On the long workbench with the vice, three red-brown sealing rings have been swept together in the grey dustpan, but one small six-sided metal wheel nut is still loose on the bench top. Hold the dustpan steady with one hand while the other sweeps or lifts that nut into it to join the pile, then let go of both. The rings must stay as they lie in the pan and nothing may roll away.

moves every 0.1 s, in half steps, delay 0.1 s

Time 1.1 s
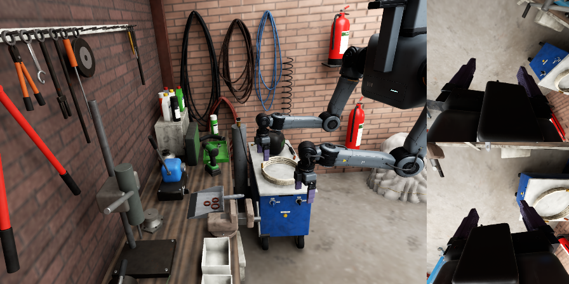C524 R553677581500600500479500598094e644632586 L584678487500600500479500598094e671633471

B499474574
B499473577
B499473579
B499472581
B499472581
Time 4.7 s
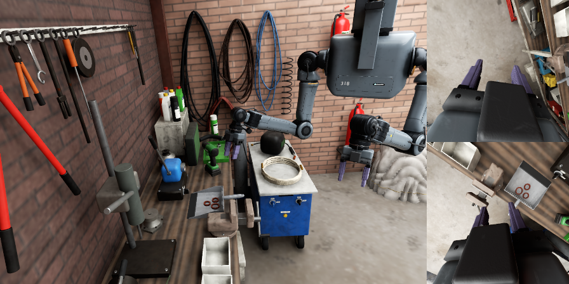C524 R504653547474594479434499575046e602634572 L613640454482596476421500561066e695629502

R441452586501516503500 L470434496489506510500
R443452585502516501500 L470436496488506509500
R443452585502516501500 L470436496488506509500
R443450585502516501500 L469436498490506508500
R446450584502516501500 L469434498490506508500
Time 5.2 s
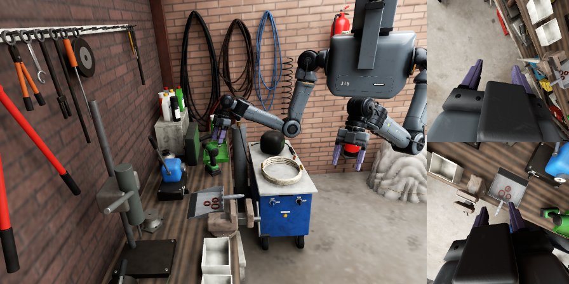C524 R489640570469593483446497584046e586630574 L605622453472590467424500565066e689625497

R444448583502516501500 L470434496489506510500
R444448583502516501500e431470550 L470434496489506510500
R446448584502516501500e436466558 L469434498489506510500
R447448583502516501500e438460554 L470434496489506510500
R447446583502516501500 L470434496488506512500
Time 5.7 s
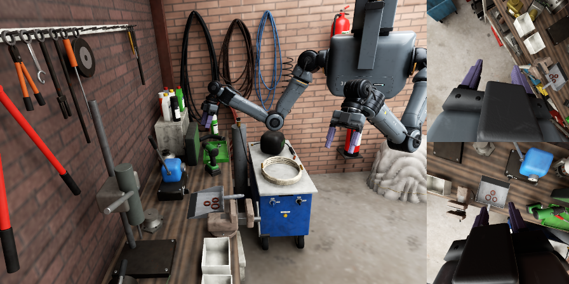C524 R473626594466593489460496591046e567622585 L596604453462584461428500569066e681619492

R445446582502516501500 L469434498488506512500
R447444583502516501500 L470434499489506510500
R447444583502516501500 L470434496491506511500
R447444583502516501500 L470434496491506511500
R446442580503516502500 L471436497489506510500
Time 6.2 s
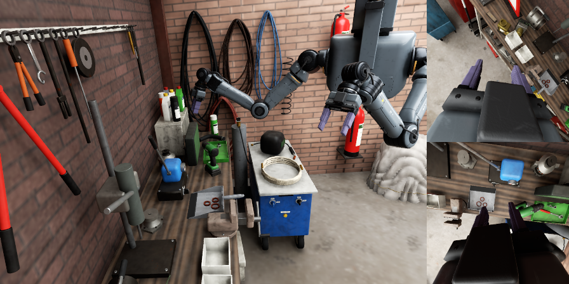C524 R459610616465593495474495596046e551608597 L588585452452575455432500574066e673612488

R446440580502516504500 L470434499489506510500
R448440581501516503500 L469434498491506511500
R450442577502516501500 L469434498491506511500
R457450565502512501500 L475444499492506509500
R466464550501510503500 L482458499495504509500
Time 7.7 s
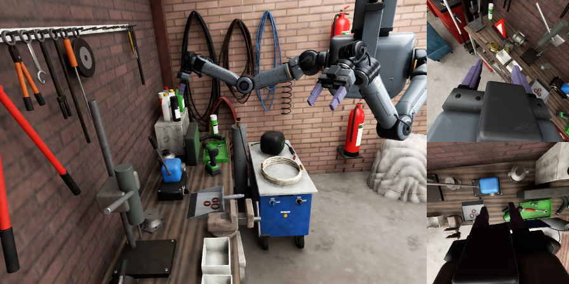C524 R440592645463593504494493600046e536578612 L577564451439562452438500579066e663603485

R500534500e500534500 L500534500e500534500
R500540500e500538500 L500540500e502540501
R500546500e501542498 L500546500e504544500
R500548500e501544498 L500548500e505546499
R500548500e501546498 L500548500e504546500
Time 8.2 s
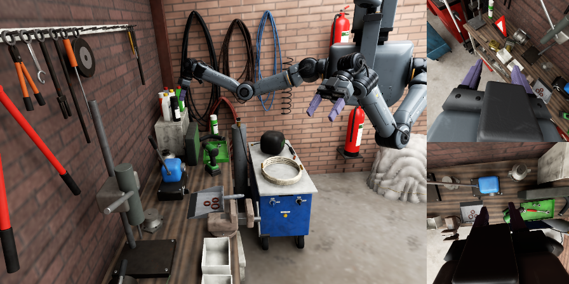C524 R440602645463593504494493600046e536588612 L577574451439562452438500578066e664612485

R500542500e500542500 L500542500e500542500
R500540500e500542500 L500540500e500542500
R500540500e500542500 L499540502e499542502
R500542500e500542500 L499540502e499542502
R500542500e500542500 L500540500e500542500
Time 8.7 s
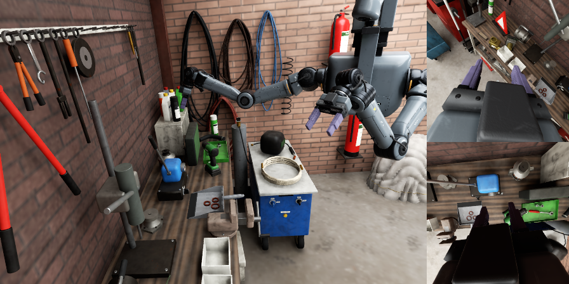C524 R440614645463593504494493600046e536600612 L577586451439562452438500578066e664624485

R500542500e500542500 L500542500e500542500
R500542500e500542500 L500544500e502544501
R500540500e500540500 L500542500e500542500
R500542500e500542500 L500540500e501542498
R500540500e500542500 L500540500e500542500
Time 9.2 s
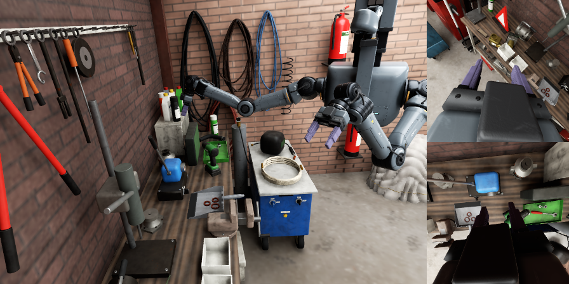C524 R440625645463593504494493600046e536611612 L577598451439562452438500578066e664636485

R500542500e500542500 L500542500e502542501
R500538500e500538500 L500538500e500540500
R500542500e500540500 L500540500e500540500
R500540500e500542500 L500540500e500542500
R500540500e500542500 L500540500e500542500
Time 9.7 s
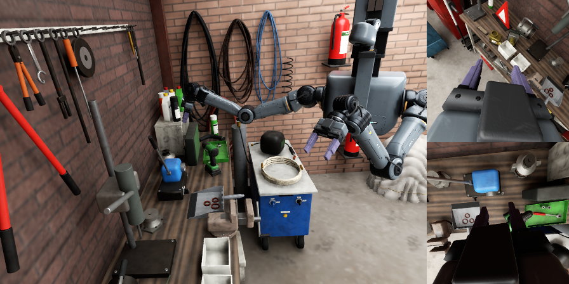C524 R440637645463593504494493600046e536623612 L577609451439562452438500579066e664647485

R500542500e500542500 L500542500e500542500
R500542500e500542500 L500542500e500542500
R500544500e500542500 L500544500e502544501
R500542500e500540500 L500542500e500542500
R500538500e500540500 L500540500e500540500
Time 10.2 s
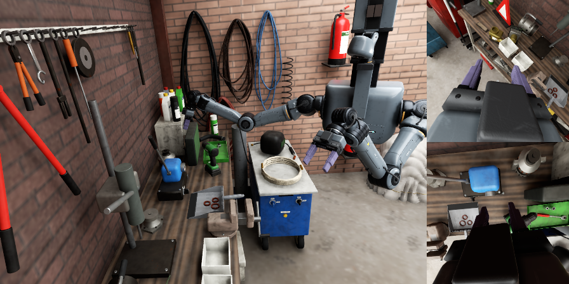C524 R440648645463593504494493600046e536634612 L577621451439562452438500579066e664659485

R500536500e500538500 L500536500e498538499
R500540500e500540500 L500540500e500540500
R500540500e500540500 L500540500e500540500
R500540500e500540500 L500540500e500540500
R500540500e500540500 L500540500e500540500
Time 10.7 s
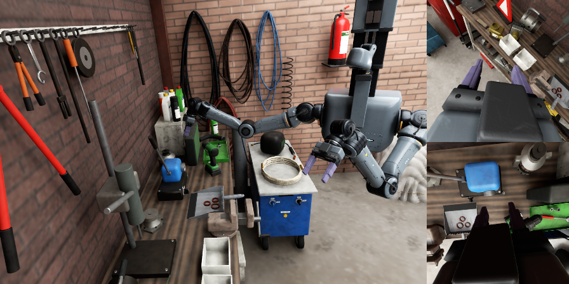C524 R440659645463593504494493600046e536645612 L577632451439562452438500578066e664670485

R500542500e500542500 L500540500e500542500
R500542500e500542500 L500542500e500542500
R500540500e500542500 L500540500e500542500
R500540500e500540500 L500540500e499542502
R500542500e500542500 L500542500e500542500
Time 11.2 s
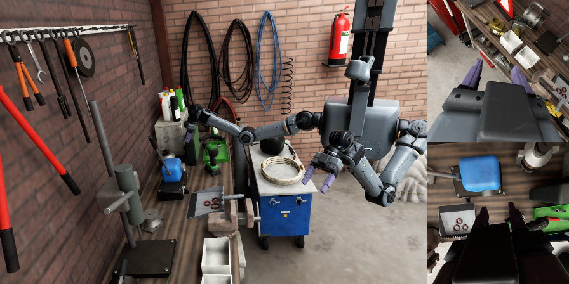C524 R440671645463593504494493600046e536657612 L577643451439562452438500579066e664681485

R500542500e500542500 L500544500e500542500
R500542500e500542500 L500542500e500542500
R500542500e500542500 L500542500e500542500
R500540500e500540500 L500538500e500540500
R500534500e500536500 L500534500e497536501
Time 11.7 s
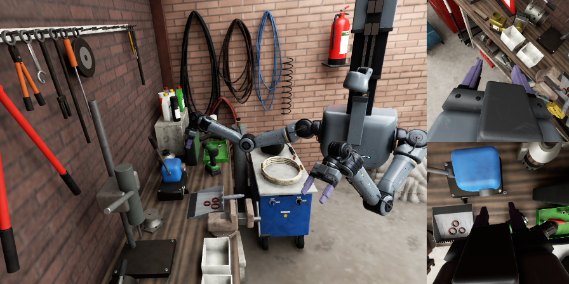C524 R440682645463593504494493600046e536668612 L577655451439562452438500579066e664693485

R500526500e497532501 L500526500e494532499
R500520500e497524501 L500520500e496524500
R500514500e500516500 L500514500e500516500
R500508500 L500510500e502508501
hold
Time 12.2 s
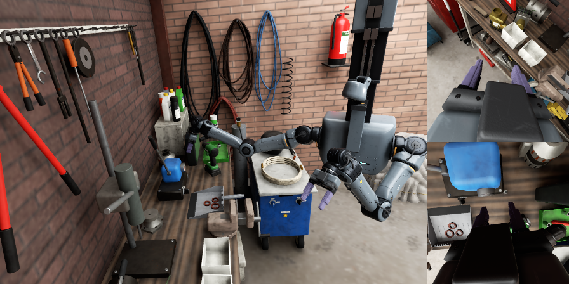C524 R440689645463593504494493600046e536676612 L577661451439562452438500579066e663700485

hold
hold
R500504500 L500504500
R500512500e500512500 L500512500e500512500
R500526500e500526500 L500524500e500526500
R500538500e500536500 L500538500e500538500
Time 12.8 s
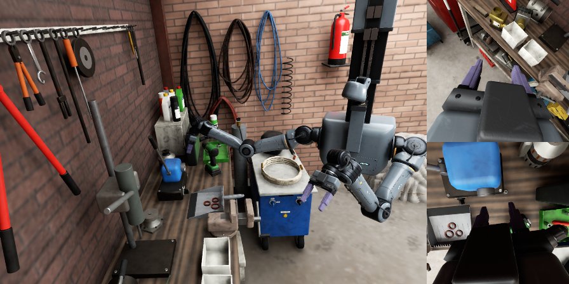C524 R440690645463593504494493600046e536677612 L577663451439562452438500578066e663702485

R500546500e501544498 L500546500e504544500
R500550500e501546498 L500550500e505546499
R500548500e501544498 L500546500e504546500
R500544500e500542500 L500542500e502544501
R500540500e500542500 L500540500e500542500
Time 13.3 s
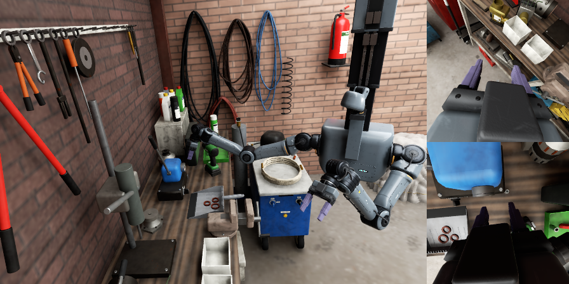C524 R440703645463593504494493600046e536689612 L577675451439562452438500579066e664713485

R500540500e500542500 L500540500e500542500
R500540500e500542500 L500542500e500542500
R500540500e500542500 L500540500e500542500
R500542500e500542500 L500542500e500542500
R500542500e500542500 L500542500e500542500
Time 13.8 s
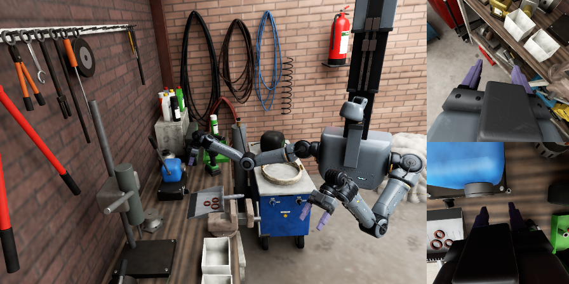C524 R440714645463593504494493600046e536700612 L577686451439562452438500579066e664725485

R500542500e500542500 L500542500e500542500
R500542500e500542500 L500540500e500542500
R500540500e500540500 L500538500e499540502
R500532500e500536500 L500534500e497536501
R500520500e497526501 L500522500e494526499
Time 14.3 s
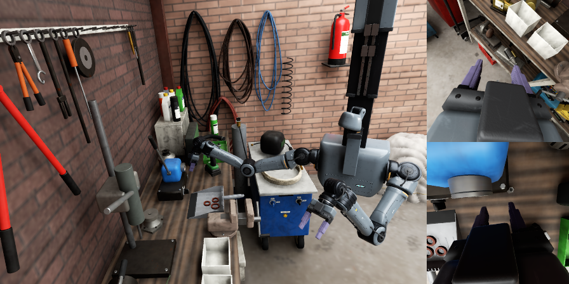C524 R440726645463593504494493600046e536712612 L577698451439562452438500578066e664736485

Le496512500
hold
hold
L500504500
hold
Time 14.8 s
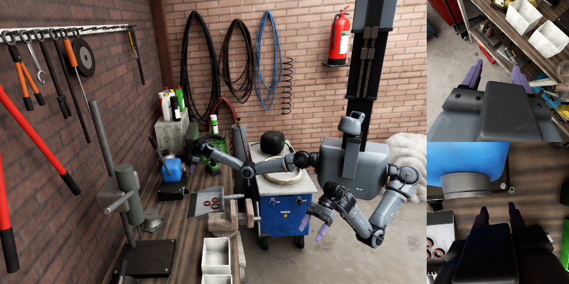C524 R440728645463593504494493600046e536715612 L577700451439562452438500579066e663739485

R499504502502500501488
R497512510507500504500
R494522518510496506500
R494528522518488506500
R493530524522482501500
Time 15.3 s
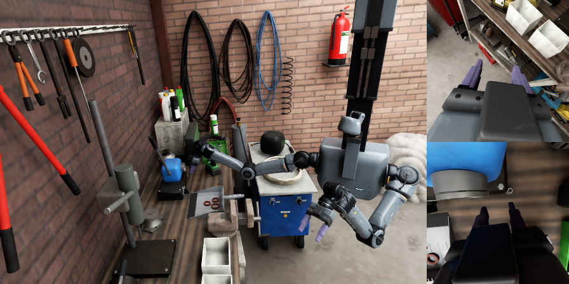C524 R439730647460592508493489599046e537717612 L577700451439562452438500579066e663739485

R492528525523480497500
R494524526523480493500
R496524527520482489500
R498522527517484487500
R499518522511486485500
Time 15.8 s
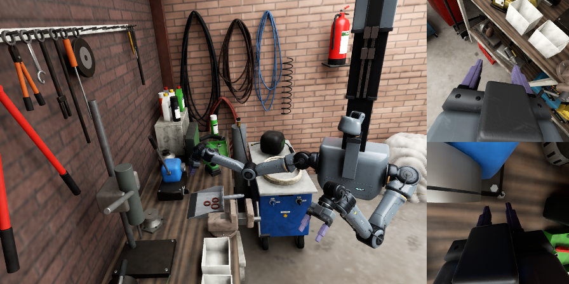C524 R437738654462591519474470592034e539719615 L577700451439562452438500579066e663739485

R499512518507490488500
R499506509504494493500
hold
hold
R500500500
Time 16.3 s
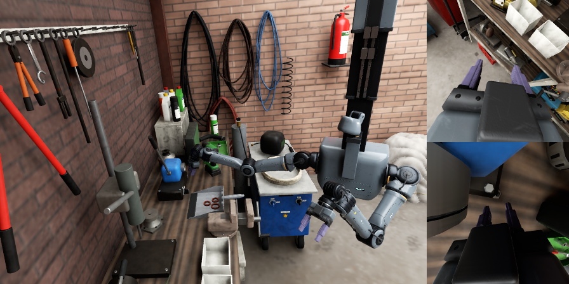C524 R437741658468592522464467587034e538713618 L577700451439562452438500579066e663739485

hold
hold
R497500501500494500500
R496500500501486498500
R493498500504476498500
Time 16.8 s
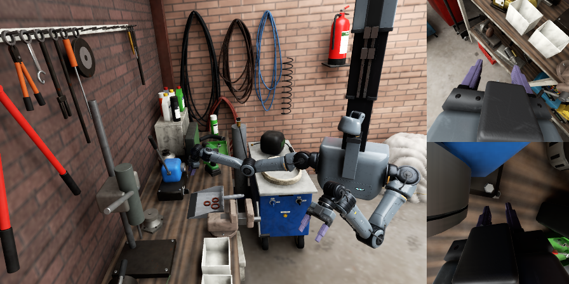C524 R437741658468592522463467587034e537713618 L577700451439562452438500579066e663739485

R490498501506468497500e494486494
R489500503509462496500e492484490
R489500503509458496500e494482494
R488498505511454497500e494480499
R490498506511452497500e496478500
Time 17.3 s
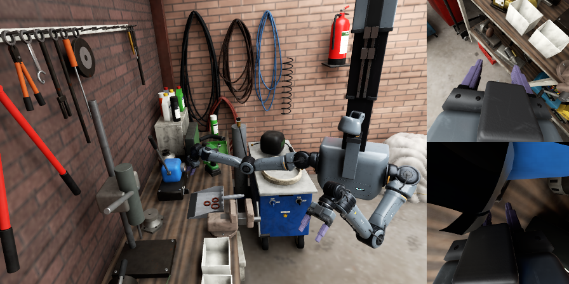C524 R434741659465592517437464569034e536709617 L577700451439562452438500578066e663739485

R493502505513456498500e494484499
R493502505513460498500e496482500
R494502503511464497500e499482502
R498500503508472498500
R498500503507480500500e498494499
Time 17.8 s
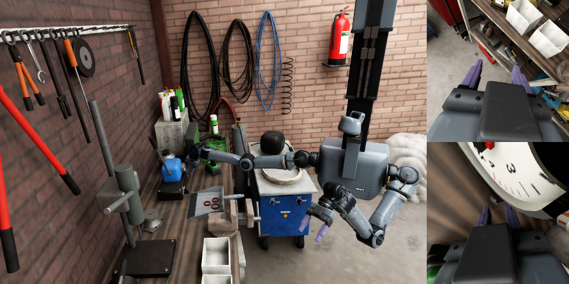C524 R432741660462592512415460534034e535703617 L577700451439562452438500578066e663739485

R499500502504488500500
hold
R500502500
hold
hold
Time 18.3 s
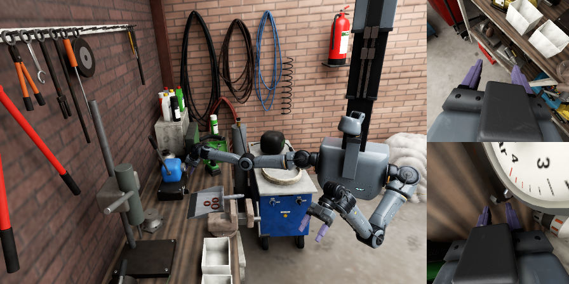C524 R432741660461591511412459524034e535703617 L577700451439562452438500578066e663739485

R495506497499500502500
R490514494
R490518494501500503500
R491516495
R493516496
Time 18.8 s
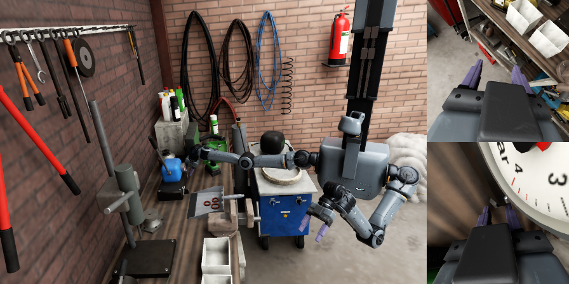C524 R430743660460591511412458524034e535702617 L577700451439562452438500579066e663739485

R498512499500500500496
R503506499501500498500
R510502499500498496500
R520498502502496489500
R530500501502496485500
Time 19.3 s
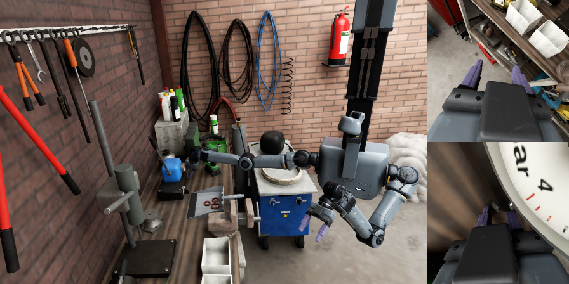C524 R430746659460591511412459523031e535702617 L577700451439562452438500578066e663739485

R536498502502496480500
R537498501503494479500
R534496501502494480500
R530498501502494485500
R522500501502496489500
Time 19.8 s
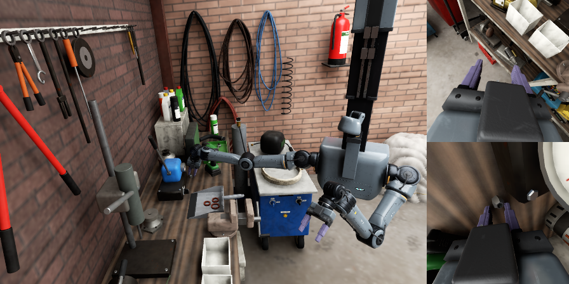C524 R439745659476596512405474518030e535702617 L577700451439562452438500579066e663739485

R514504496501498491500
R503506495
R497508494
R497508494
R497508494
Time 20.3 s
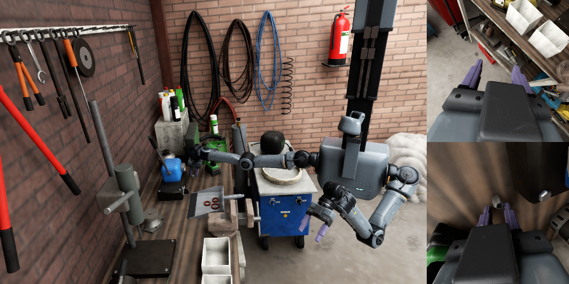C524 R442746659482598512403480516030e535702618 L577700451439562452438500579066e663739485

hold
hold
hold
R500500500500500500470
hold
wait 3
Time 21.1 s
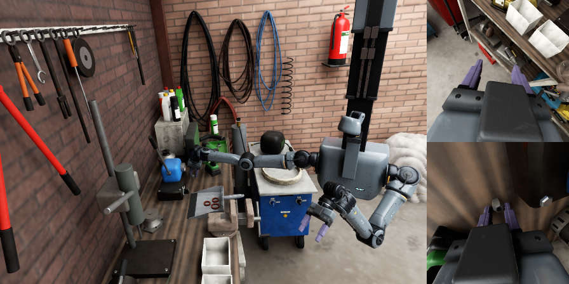C524 R442747658482598512403480516030e535702617 L577700451439562452438500578066e663739485

hold
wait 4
R500500500500500500512
hold
hold
hold
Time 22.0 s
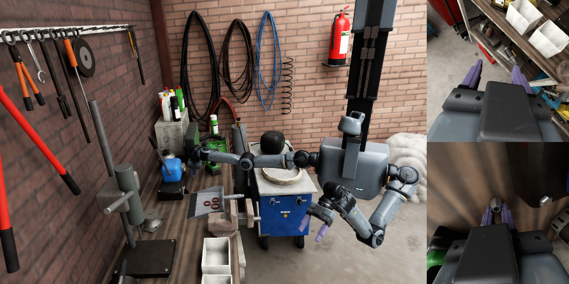C524 R442747658482598512403480516025e535702617 L577700451439562452438500579066e663739485

hold
hold
R500500496499500502500
R498500487495500501500
R496502484493498500500
R496498486495498501500
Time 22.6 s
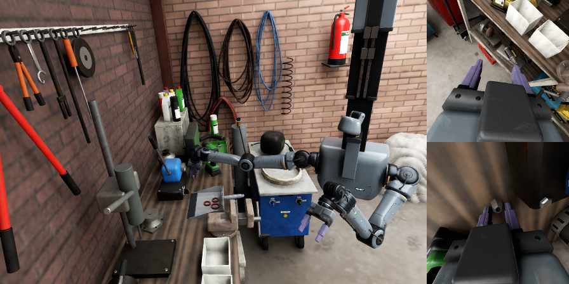C524 R441747657481598510403480516032e535703617 L577700451439562452438500579066e663739485

R498500492
R499502495497500501500
hold
hold
R500498500500500500468
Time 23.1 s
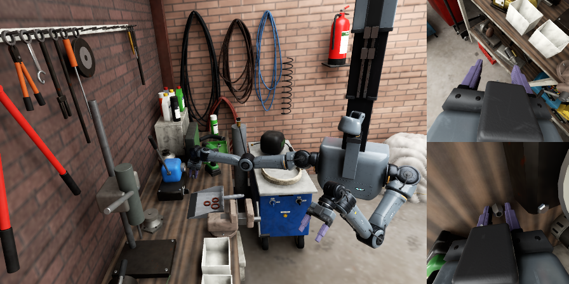C524 R441747654480598507403480516032e535703616 L577700451439562452438500578066e663739485

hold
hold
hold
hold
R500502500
